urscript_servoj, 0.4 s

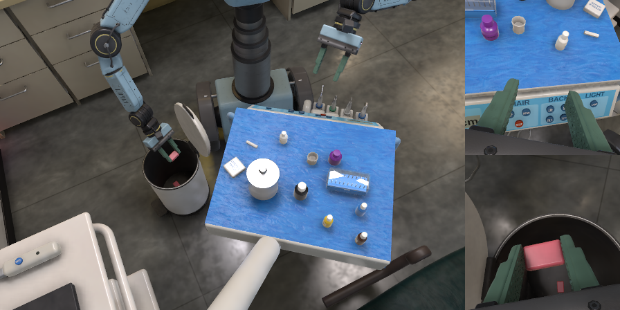R joints 37 54 -108 66 -136 -13 17, 343 -379 459, 44 37 -82, 68 -74 3, 39. L joints 39 58 -42 138 -126 68 28, 412 160 895, 56 -45 -69, -63 -77 0, 51. Torso joints 182. Camera 1084 -141 1743, -48 0 -88, 14 99 -8
servoj([0.6497, 0.9425, -1.8803, 1.1594, -2.3722, -0.2265, 0.2882]) # right
rq_move(165) # right
servoj([0.6842, 1.0194, -0.7262, 2.4052, -2.1945, 1.1782, 0.4805]) # left
rq_move(137) # left
set_torso([0.182])

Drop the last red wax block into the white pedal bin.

servoj([0.5635, 0.7141, -1.9710, 0.7599, -2.3597, -0.3629, 0.3880]) # right
rq_move(178) # right
